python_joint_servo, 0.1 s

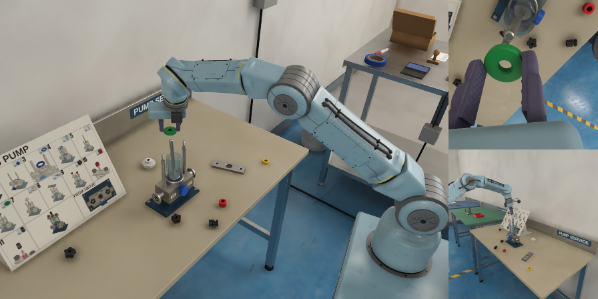R joints -7 52 -15 55 -21 78 -147, 749 -27 1086, 13 -19 -97, -83 -55 0, 37. Torso joints 595. Base. Camera 220 840 1752, 32 -74 -59, -90 -42 5
arm.servo_j([-0.122, 0.914, -0.257, 0.951, -0.370, 1.365, -2.570])
arm.gripper.move(0.037)
torso.move(0.595)
base.move(0.000, 0.000, 0.000)

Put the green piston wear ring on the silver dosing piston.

arm.servo_j([-0.119, 0.914, -0.261, 0.960, -0.372, 1.355, -2.563])
arm.gripper.move(0.028)
